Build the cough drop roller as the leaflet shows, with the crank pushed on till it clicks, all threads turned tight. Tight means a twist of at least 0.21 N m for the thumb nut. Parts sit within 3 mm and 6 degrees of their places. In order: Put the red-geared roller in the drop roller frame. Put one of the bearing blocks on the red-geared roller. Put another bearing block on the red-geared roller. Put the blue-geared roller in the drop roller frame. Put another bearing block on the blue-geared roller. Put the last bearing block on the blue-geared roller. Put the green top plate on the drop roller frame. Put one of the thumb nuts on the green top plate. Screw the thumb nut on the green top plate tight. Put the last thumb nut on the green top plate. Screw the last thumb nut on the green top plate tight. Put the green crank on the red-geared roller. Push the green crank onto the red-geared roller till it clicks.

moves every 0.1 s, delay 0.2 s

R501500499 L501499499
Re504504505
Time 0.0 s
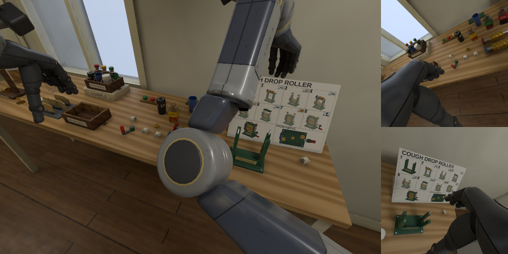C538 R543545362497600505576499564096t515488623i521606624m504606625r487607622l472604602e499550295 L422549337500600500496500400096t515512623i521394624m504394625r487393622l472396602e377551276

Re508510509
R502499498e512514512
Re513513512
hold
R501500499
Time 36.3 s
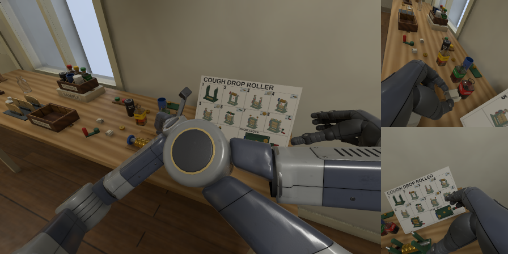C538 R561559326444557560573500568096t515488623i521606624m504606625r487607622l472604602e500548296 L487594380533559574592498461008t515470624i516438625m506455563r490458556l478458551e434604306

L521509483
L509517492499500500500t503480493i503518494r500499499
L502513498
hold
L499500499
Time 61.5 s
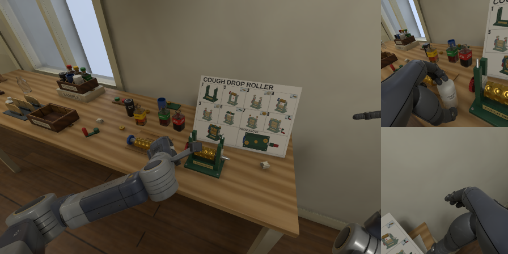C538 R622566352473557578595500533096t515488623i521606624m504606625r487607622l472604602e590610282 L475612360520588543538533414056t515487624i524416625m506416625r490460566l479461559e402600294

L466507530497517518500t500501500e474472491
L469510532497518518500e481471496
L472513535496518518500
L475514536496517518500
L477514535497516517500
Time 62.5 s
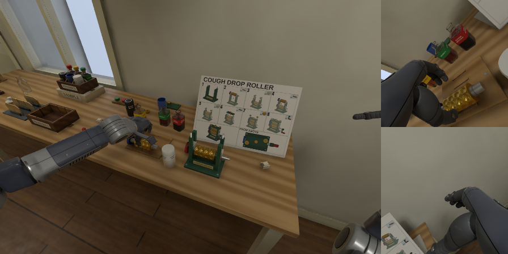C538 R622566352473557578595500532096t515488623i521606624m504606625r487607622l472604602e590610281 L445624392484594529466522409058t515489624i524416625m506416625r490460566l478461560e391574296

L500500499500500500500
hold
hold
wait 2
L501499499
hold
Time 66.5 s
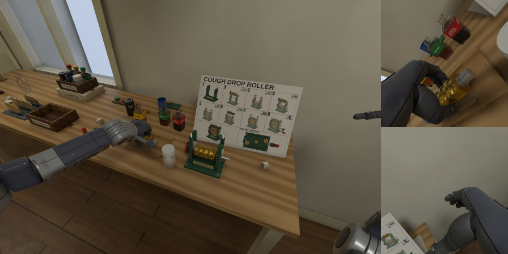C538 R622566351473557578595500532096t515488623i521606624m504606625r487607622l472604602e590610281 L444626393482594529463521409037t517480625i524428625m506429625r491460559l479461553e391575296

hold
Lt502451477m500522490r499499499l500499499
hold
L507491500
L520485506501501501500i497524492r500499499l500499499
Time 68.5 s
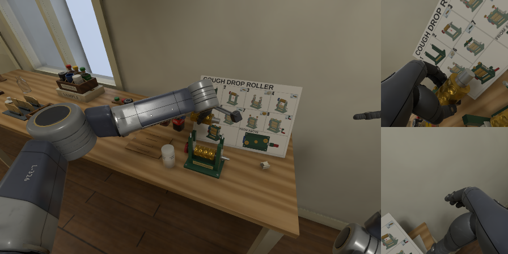C538 R622567351473557578595500532096t515488623i521606624m504606625r487607622l472604602e589610281 L510594379477592532458521411037t516480624i523428625m507428625r490458556l478458551e433555318

L500518478e500509501
L498518492e501510501
Le500502500
hold
L499494498
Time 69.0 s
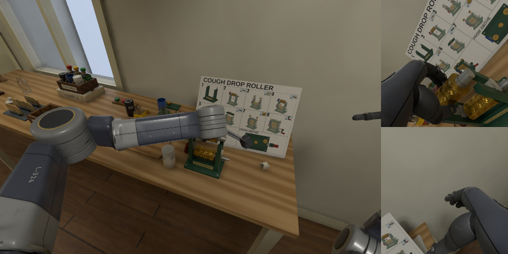C538 R622567352473557578595500533096t515488623i521606624m504606625r487607622l472604602e589610281 L511601370477592532458520411037t516480624i523428625m507428625r490457556l478458551e433557318

hold
hold
hold
L498496499
L497496498
hold
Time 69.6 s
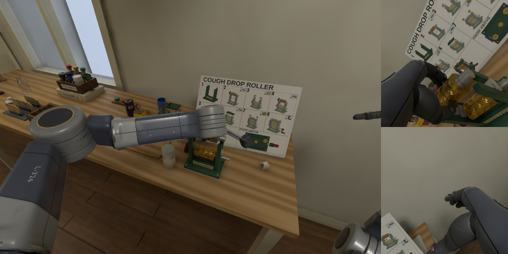C538 R622567352473557578595500532096t515488623i521606624m504606625r487607622l472604602e590610281 L511601371477592532458520411037t515480624i523428625m507428625r490457556l478458551e433557318

hold
hold
L500497499501498501500
L501500499501497501500
L501505498500498500500
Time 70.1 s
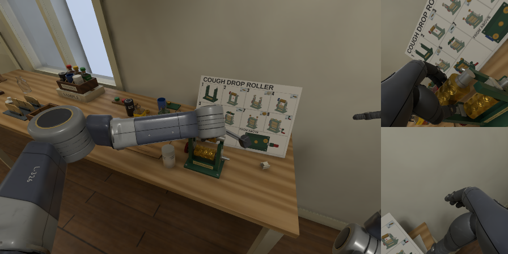C538 R622567352473557578595500532096t515488623i521606624m504606625r487607622l472604602e590610281 L510601371476592532459520411037t515480624i523428625m507428625r490457556l478458551e433557318

L500509498
L499512498500500499500
L498513498
L498514498499500498500e499508500
L499512498499500498500e500507500
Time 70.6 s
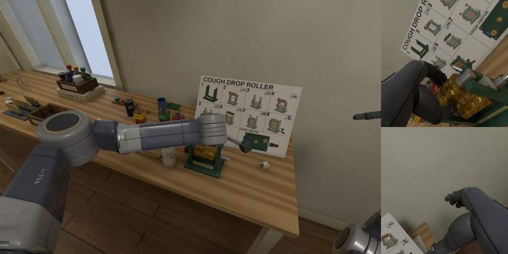C538 R622567352473557578595500532096t515488623i521606624m504606625r487607622l472604602e590610281 L511610371477592531461520410037t515480624i523428625m507428625r490457556l478458551e434561319

L500508498e501505500
L500502498e501503500
Lt502452478i498523493e501501500
L498497498
L498498498502500502500
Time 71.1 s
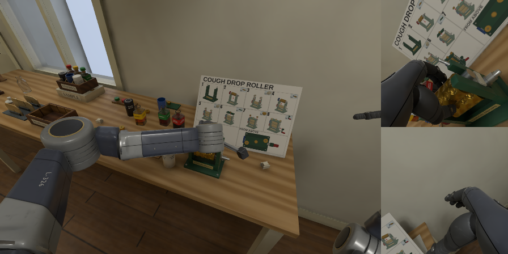C538 R622567352473557578595500532096t515488623i521606624m504606625r487607622l472604602e590610281 L511614371478593530462520410037t515480624i523428625m507428625r490457556l478458551e433564318

L499498498502500504500
L500498498501500503500
L501498498
L500497498
hold
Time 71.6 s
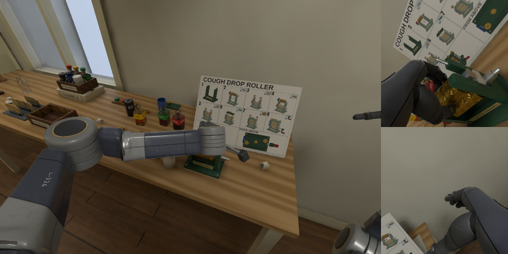C538 R622567352473557578595500532096t515488623i521606624m504606625r487607622l472604602e590610281 L511614371474591532461520410037t515480624i524428625m507428625r490457556l478458551e435564319

hold
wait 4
L499500498t501468490i499514497m499515495
Lt500494499i500503499m500503499
Lt500501500i500499500m500499500
L499500499t500503500i500498500m500498500
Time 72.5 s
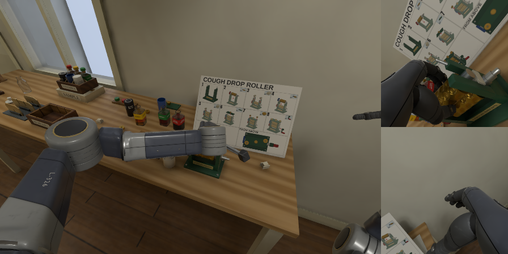C538 R622567352473557578595500532096t515488623i521606624m504606625r487607622l472604602e590610281 L511615371475591532461521410038t515480624i524427625m506427626r490457556l478458551e435564319

Lt500503500i500497500m500497500
Lt500507500i500494500m500495500r500501501l500501501
Lt500508500i500491500m500492500r500502504
Lt500504500i500495500m500495500r500501503l501502505
Li500499500r500501507l501501503
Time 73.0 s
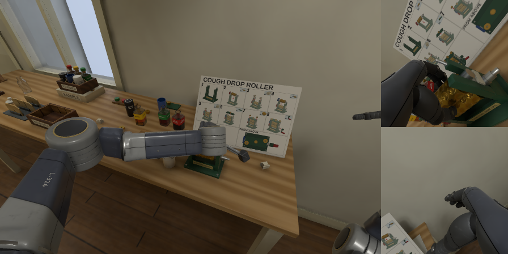C538 R622567352473557578595500532096t515488623i521606624m504606625r487607622l472604602e589610281 L511615371474591532461520410053t515488625i524420625m506420626r490458558l478459551e435564319

Lt500499500r500501505l501501506
L499495499t500499500r500501505
L499483499t500499500l500501504e499490501
Re500501500 L499472499t500499500e499483500
L499466499r500500501e498481499
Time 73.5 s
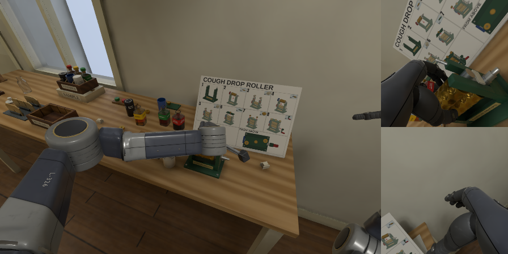C538 R622567352473557578595500532096t515488623i521606624m504606625r487607622l472604602e589610281 L511613371474591532461520410055t515489624i524419625m506418626r490460565l479460558e435562319

L499467498
L499472498
L499481499
L499491499
hold
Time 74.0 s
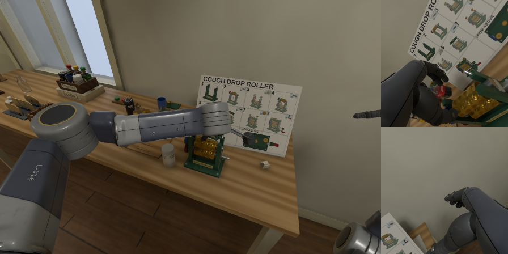C538 R622566352473557578595500532096t515488623i521606624m504606625r487607622l472604602e590609282 L511596371474591532461520410055t515488624i524419625m506418626r490460566l479461560e435554319

hold
hold
Lt500501500i499497500m500503499
Lt500508501i497490501m499517491
Lt500517500i494482500m499533474
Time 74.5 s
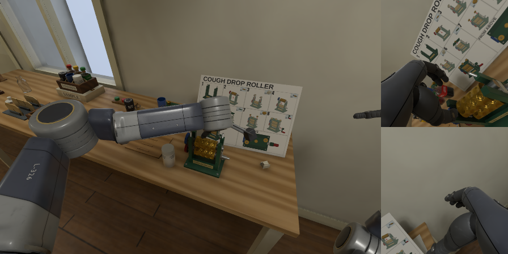C538 R622566352473557578595500532096t515488623i521606624m504606625r487607622l472604602e590609282 L511595371474591532461520410055t515488624i524418625m506419625r490460566l479461560e435554319

Lt500520498i493480498m500532457
Lt500516497m503519464
Lt500509498i497494498m502505477
Lm500501491
hold
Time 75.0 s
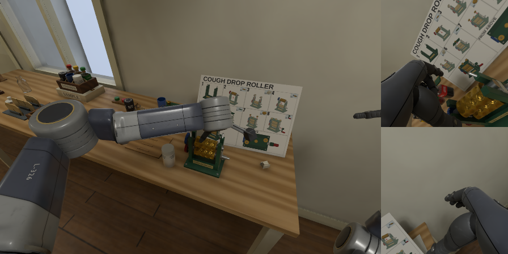C538 R622566352473557578595500532096t515488623i521606624m504606625r487607622l472604602e590609282 L511595371474591532461520410071t515511623i516395624m507456579r490460566l479461560e435554319

hold
hold
hold
Lm500500499
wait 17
L502498500500500498500
L512493501501500493500
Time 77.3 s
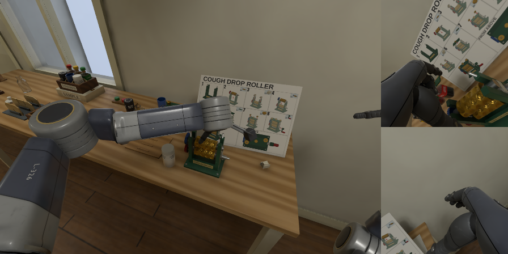C538 R622566352473557578595500532096t515488623i521606624m504606625r487607622l472604602e590609282 L511595371474591532461520410072t515512623i515394624m507457574r490460566l479461560e435554319

L527486502503499487500e512510502
L542479502504498481500e522519503
L551474503504498475500e528525503
L555472503503496470500e532530499
L553474503501494467500e535534496
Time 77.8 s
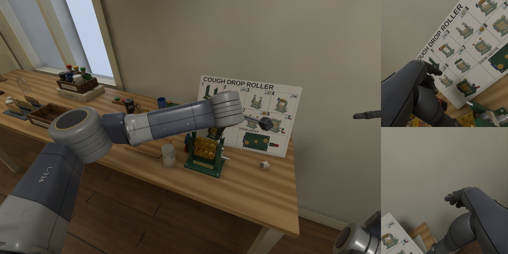C538 R622566352473557578595500532096t515488623i521606624m504606625r487607622l472604602e590610282 L530587373501593536471535411072t515512623i515394624m507457574r490460566l479461560e444561320

L548480504499493467500e538535492
L542489505497492469500e538536488
L535498505495491472500e536533485
L528509504493490476500e532529483
L521516503493491481500e527526482
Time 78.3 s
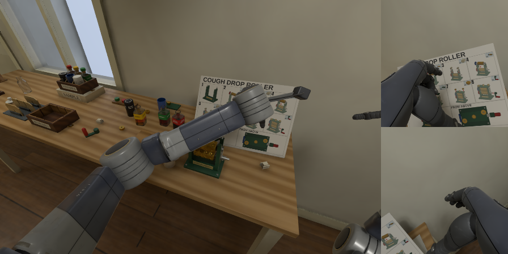C538 R622566352473557578595500532096t515488623i521606624m504606625r487607622l472604602e589610281 L559579376551579535510535407072t515512623i515394624m507457574r490460566l479461560e464579315

L515518501494493486500e521522483
L510517500495495490500e515516487
L505511499498497494500e509510492
L501504499499498498500
hold
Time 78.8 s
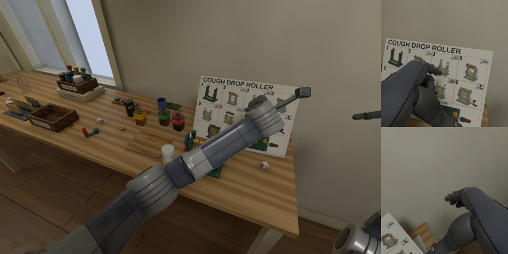C538 R622567352473557578595500532096t515488623i521606624m504606625r487607622l472604602e589610282 L566587377562571534526523406072t515512623i515394624m507457574r490460566l479461560e474590307

L498499499
hold
hold
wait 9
L500509492499501498500t500487502i500512502
L501521485497501496500t500482502i500518502
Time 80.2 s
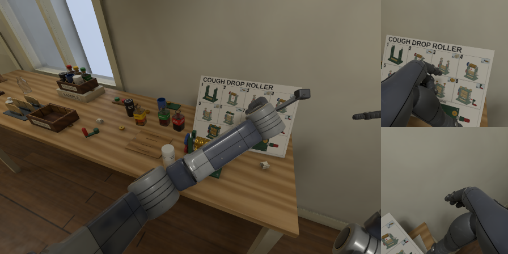C538 R622567352473557578595500532096t515488623i521606624m504606625r487607622l472604602e589610282 L566587377562571534526522406072t515512623i515394624m507457574r490460566l479461560e475590307

L502530481495501495500t500484501i500515501
L502535478494502495500t500488500i500511500
L502538476494502494500t500488500i500511500
L502537476494502494500t500486500i500511500
L503536477494502494500t500489500i500511500e491521488
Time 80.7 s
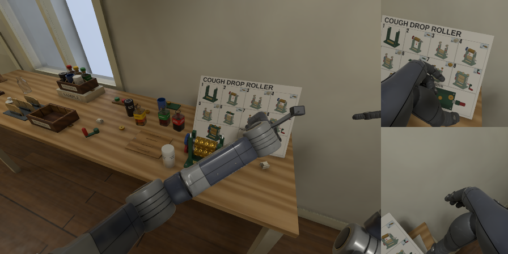C538 R622567352473557578595500532096t515488623i521606624m504606625r487607622l472604602e589610282 L568602368568568527525513404041t515492624i515415626m507457574r490460566l479461560e471603301

L503533478495502495500t500496499i500504499r500500499
L502526483496502496500t500501500i500503500r499500500
L501519487497501497500t500501500i500503500
L500509493t501492499i501511499m500500498r500500498l500500498
L499502497t500498500i500502500m499500500r501500500l501500500
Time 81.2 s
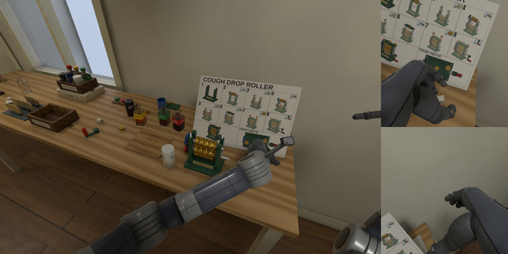C538 R622566352473557578595500532096t515488623i521606624m504606625r487607622l472604602e589610282 L570620356575563518523501403025t515482624i515427625m507457574r490460566l478461560e467613295

Lt501490499i501507499m500500499r500500499l501500499
Lt499502501i499495501m500500501r500500501l500500501
L499500501
L497508508l500500501
L495516515t500502500
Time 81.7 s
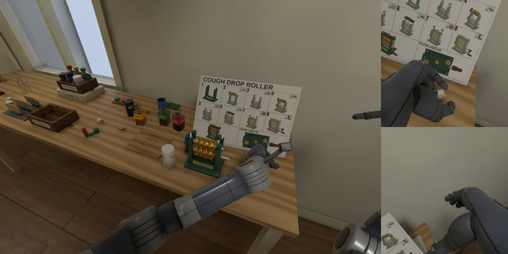C538 R622566352473557578595500532096t515488623i521606624m504606625r487607622l472604602e589610282 L570621356576563518523500403017t515476624i516431625m506457573r490460565l479461559e467613295

L493521519
L493521519500501500500
L494522513
L496522507
L498518502
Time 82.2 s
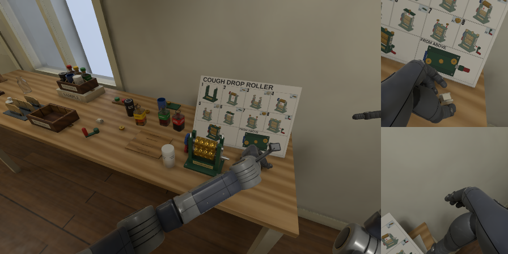C538 R622566352473557578595500532096t515488623i521606624m504606625r487607622l472604602e589610282 L568632365576563517522500402022t515479625i515428626m506457574r490460566l479461560e465614294

L499512499
hold
L499501499
L499499499
hold
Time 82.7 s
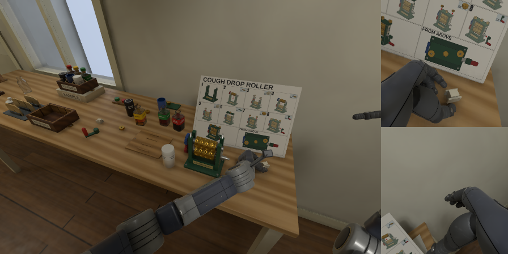C538 R622566352473557578595500532096t515488623i521606624m504606625r487607622l472604602e589610282 L567639366576563517522500402022t515479625i515428626m506457574r490460566l479461560e466615293

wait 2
Lt500494500i500507500
hold
Lt500494500i500507500
Lt500495500i500507500
Lt500495500i501507500
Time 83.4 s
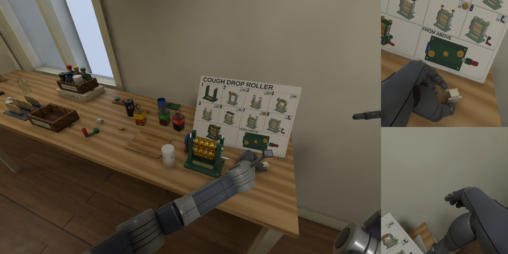C538 R622566352473557578595500532096t515488623i521606624m504606625r487607622l472604602e589610282 L567638366576563517522500402013t515473625i515434626m506457574r490460566l479461560e466615293

Lt500498500
Lt500493498i501509497r500500499l500500499
Lt501485495i502516494m500500497r500500497l501500497
Lt502478493i503520492
Lm500500497r500500497l501499497
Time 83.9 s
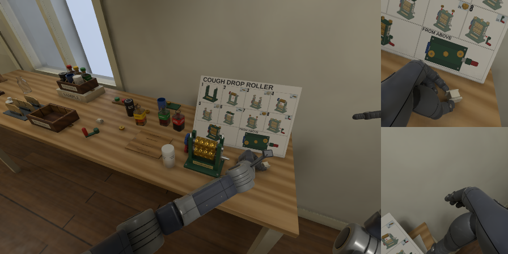C538 R622566352473557578595500532096t515488623i521606624m504606625r487607622l472604602e589610282 L567638366576563517522500402009t515472625i515439626m506457573r490460565l479461558e466615293

L499497499t503478493i504520492m500500497r500500497l501500497
L499493499m500500497l500500498e499496505
L499487499m500500497r500500497l500500498
L499481499
L499480499m500500497r500499497l500499498
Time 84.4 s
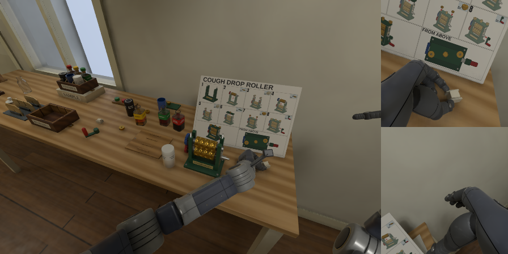C538 R622566352473557578595500532096t515488623i521606624m504606625r487607622l472604602e589610282 L567636366576563517522500402008t515471624i518439626m507456568r490460560l479461554e465614295

L499482499
L499488499
L499494499m500499497r500499499l500499499
hold
hold
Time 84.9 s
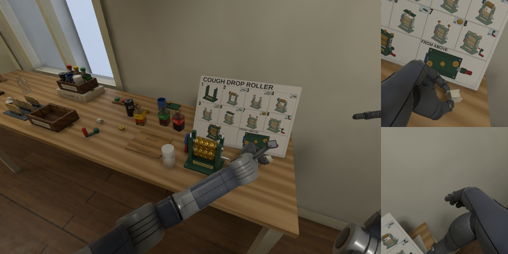C538 R622566352473557578595500532096t515488623i521606624m504606625r487607622l472604602e590610282 L567628366576563517522500402008t515471624i518439626m507456565r490459557l479459552e465612296

L494486499500496499500t504479493r499499499l500499499
L488471499500491499500
L483459499499488499500
L481453499499486500500e507487509
L481450499499485500500e510482511
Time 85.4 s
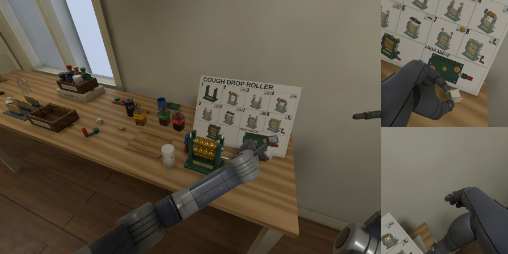C538 R622566352473557578595500532096t515488623i521606624m504606625r487607622l472604602e590610282 L563618366574562525533499406008t516471624i518439626m507455563r490458556l478458551e466611296

L480450499499485500500e512481510
L478451499499484499500e513480509
L474454499499483499500t505479493r500499499e512480509
L466462500499483500500e506484508
L458472501499483500500e499490507
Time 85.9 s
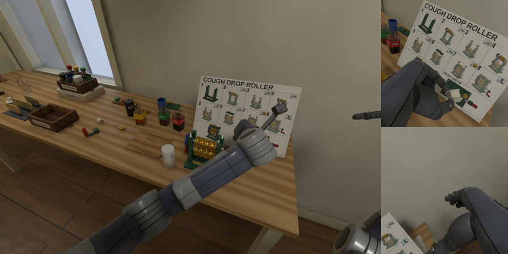C538 R622567352473557578595500532096t515488623i521606624m504606625r487607622l472604602e589610282 L551591367564562545559497419008t516471624i518439626m507455563r490458556l478458551e471602302

L451483503499483499500e492498505
L448493503499483499500e487505503
L447500503499484500500e484508502
L447502503499485500500e482508501
L448507503499484500500e481510499
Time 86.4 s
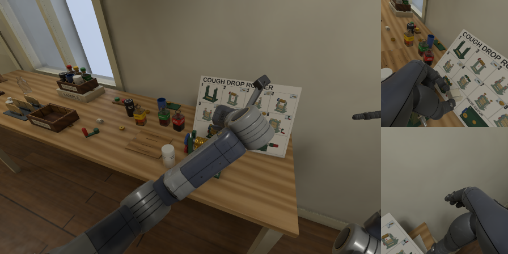C538 R622566352473557578595500533096t515488623i521606624m504606625r487607622l472604602e590610282 L527583369550563560579495439008t518471624i518439626m507455563r490457556l478458551e466602304

L450513503499484500500e482513497
L455521502499486500500e482517493
L461526502499488500500e482518490
L476527501500492500500e487516489
L490524499
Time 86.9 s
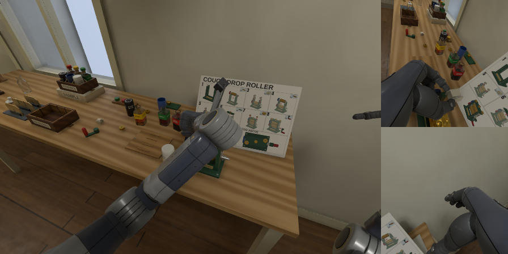C538 R622566352473557578595500532096t515488623i521606624m504606625r487607622l472604602e590610282 L498592372530564571594493465008t518471624i518439626m507455563r490457556l478458551e456610301

L497514499500499500500
hold
hold
hold
L499500499500501502500
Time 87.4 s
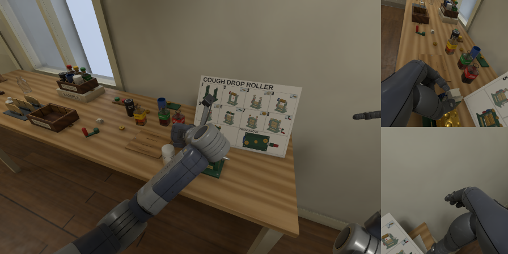C538 R622566352473557578595500532096t515488623i521606624m504606625r487607622l472604602e590610282 L496599372528564572595493468008t518471624i518439626m507455563r490457556l478458551e454614298

L499501498501503504500
L499502498501503504500
L499501499501503503500
L499501499500503503500
L498501499500502502500
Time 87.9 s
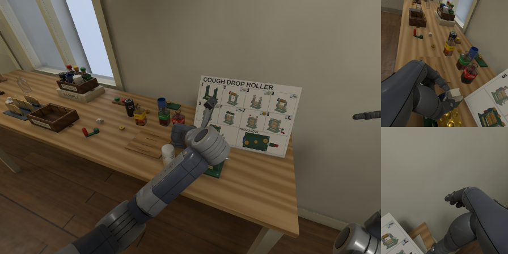C538 R622566352473557578595500532096t515488623i521606624m504606625r487607622l472604602e590610282 L496600372528565571593499464008t518471624i518439626m507455563r490457556l478458551e453615298

hold
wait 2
L500500498
L500501498
L500503498
L499505499500501501500
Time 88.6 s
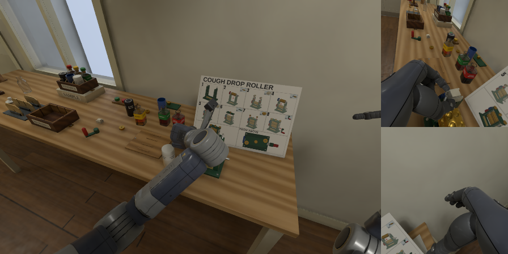C538 R622566352473557578595500532096t515488623i521606624m504606625r487607622l472604602e590610282 L496601372528565571593501463008t518471624i518439626m507455563r490457556l478458551e452615297

L499507499
L498508499501500501500
L498510499
L498510499501500501500
L498508499
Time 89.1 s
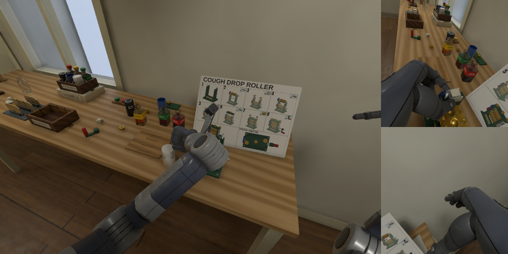C538 R622566352473557578595500532096t515488623i521606624m504606625r487607622l472604602e590610282 L496605371527565571592503462008t518471624i518439626m507455563r490457556l478458551e451617295

L499505499
L499502499
hold
hold
L499498499500500502500
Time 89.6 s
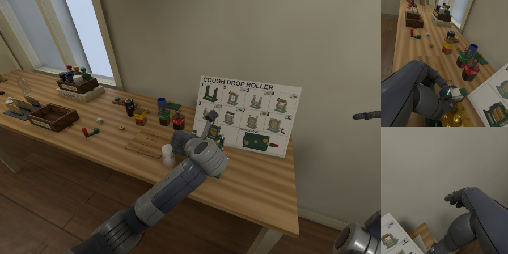C538 R622566352473557578595500532096t515488623i521606624m504606625r487607622l472604602e590610282 L496608372527565571592504462008t519471624i518439626m507455563r490457556l478458551e450619294

L499496499501500503500t501479493
L499497499501499503500
L498499499501499502500
L498501499501500501500
L498502499
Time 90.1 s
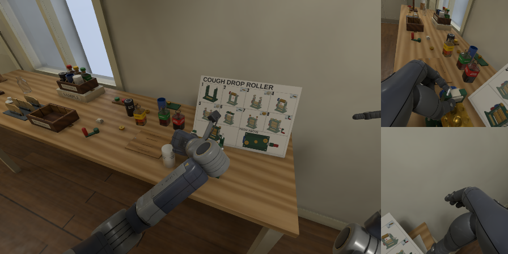C538 R622566352473557578595500532096t515488623i521606624m504606625r487607622l472604602e590610282 L496607372523565572592508463008t518471624i518439626m507455563r490457556l478458551e450618294

L498502500499500498500
L498502500498500496500
L498501499499500497500
hold
L499501499
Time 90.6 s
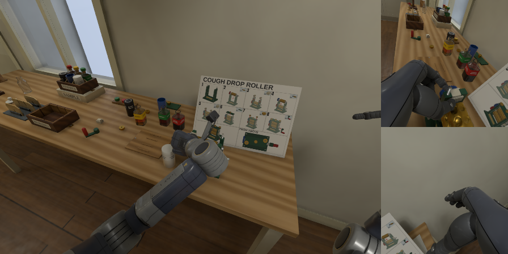C538 R622566352473557578595500532096t515488623i521606624m504606625r487607622l472604602e590610282 L496608372526565571592505462008t518471624i518439626m507455563r490457556l478458551e450619294

hold
Lt501484495i501516494
Lt500495499i500505499
Lt500501500i500499500
Lt500502500i500498500
Lt500503500i500497500
Lt500504500i500496500
Lt498506500i499493500m500501505r500501504l500502504
Lt497506500i498495499m500502507r500501503l500501503
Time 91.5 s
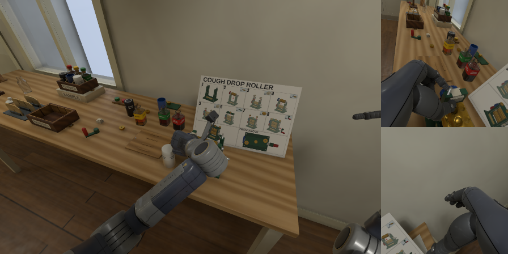C538 R622566352473557578595500532096t515488623i521606624m504606625r487607622l472604602e590610282 L496608372526565571593504462014t519474624i518435626m507455563r490457556l478458551e450619294

Lt496506500m500501508r500502506l501502505
Lt496505500m500500506r500501504l500500503
L499499499t496504500i499499500m500499504l500500503
L497492493t497502500i499500500r500500502l500500502
L494483487r500500502e498496504
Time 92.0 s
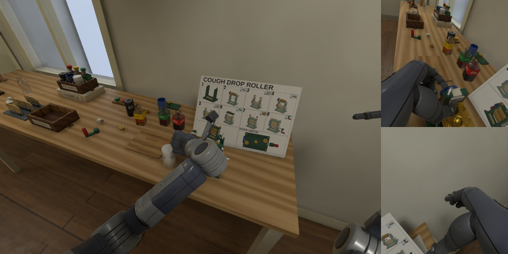C538 R622566352473557578595500532096t515488623i521606624m504606625r487607622l472604602e590610282 L496608372526565571592504462021t515480624i516430625m507457572r490459562l478460556e450619294

L492478482t501496500m500500501r500500502l501500501
L492476481t502495500r500500502l501500501
L494472485r500500502
L496469490
L498471495l500501501
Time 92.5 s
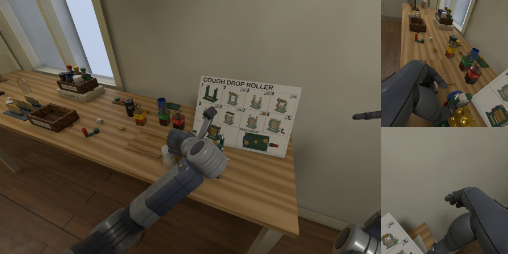C538 R622566352473557578595500532096t515488623i521606624m504606625r487607622l472604602e590610282 L493598364526565571592504462019t514478624i515430625m507457574r490459565l479460558e451616296

L499476498
L499487499
L499496499
hold
hold
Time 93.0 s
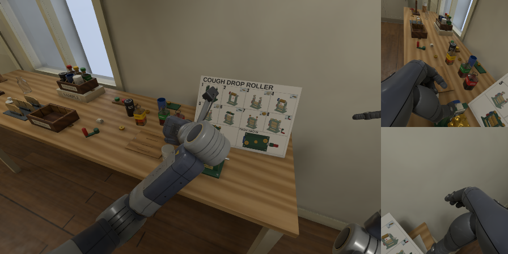C538 R622567352473557578595500532096t515488623i521606624m504606625r487607622l472604602e590610282 L492586362526565571592504462018t515476624i515430625m507457574r490460566l478461560e453611301

hold
B501503498
B502509494
B504516490
B506522487
B508528483
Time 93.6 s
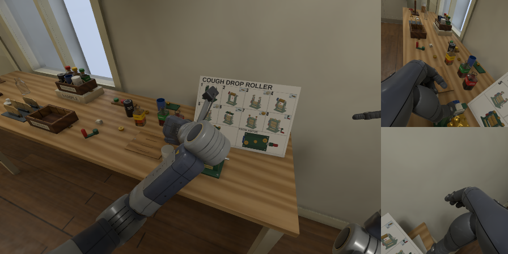C538 R622567352473557578595500532096t515488623i521606624m504606625r487607622l472604602e588610282 L492586362526565571593505462018t515476624i515430625m507457574r490460566l478461560e452611301

B509534479
B511539476
B512544473
B514548469
B515553467
